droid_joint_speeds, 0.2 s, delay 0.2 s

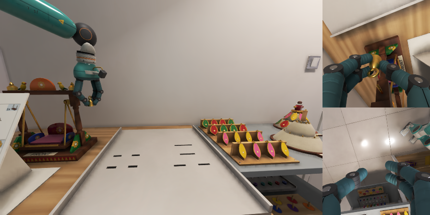R joints 5 145 -4 104 -36 71 56, 363 -407 328, 1 1 -100, -65 76 0, 29, tips 0 -24 145, 12 23 146, -12 23 147. L joints 68 127 -72 112 -76 76 -150, 266 582 221, -2 16 -99, -90 -44 -5, 8, tips 0 13 145, 12 -14 146, -12 -11 146. Torso joints 476. Base. Head 46 11. Camera 173 67 284, 68 70 -20, 72 -70 0

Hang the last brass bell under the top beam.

[-0.01, 0.00, 0.00, 0.00, 0.00, 0.00, 0.00, 0.76, 0.000, 0.000, 0.000, 0.000, 0.000, 0.000, 0.000, 0.000, 0.000, 0.00, 0.07, -0.06, -0.02, 0.04, -0.06, -0.14, 1.00, 0.000, 0.000, 0.000, 0.000, 0.000, 0.000, 0.000, 0.000, 0.000, 0.000, 0.000, 0.000, 0.00, 0.00, 0.00]
